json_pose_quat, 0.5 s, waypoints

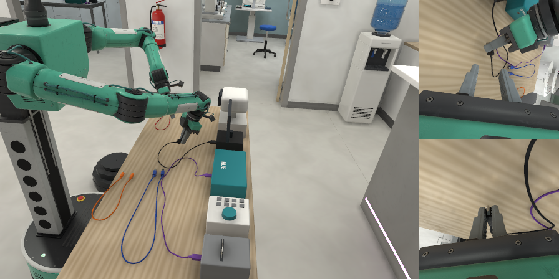R 590 38 866, -36 -5 -93, 53 -83 -16, 10. L 525 124 949, 40 -65 -65, -1 -71 71, 36. Base. Camera 775 -1107 1573, -5 85 -52, 100 8 4
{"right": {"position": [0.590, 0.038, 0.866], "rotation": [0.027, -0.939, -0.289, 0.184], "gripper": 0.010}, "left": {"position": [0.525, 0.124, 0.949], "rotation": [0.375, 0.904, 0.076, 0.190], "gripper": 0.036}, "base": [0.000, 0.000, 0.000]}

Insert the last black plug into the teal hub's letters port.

{"right": {"position": [0.574, 0.009, 0.895], "rotation": [0.259, -0.937, -0.138, 0.191], "gripper": 0.000}, "left": {"position": [0.524, 0.053, 0.947], "rotation": [0.376, 0.904, 0.076, 0.191]}}
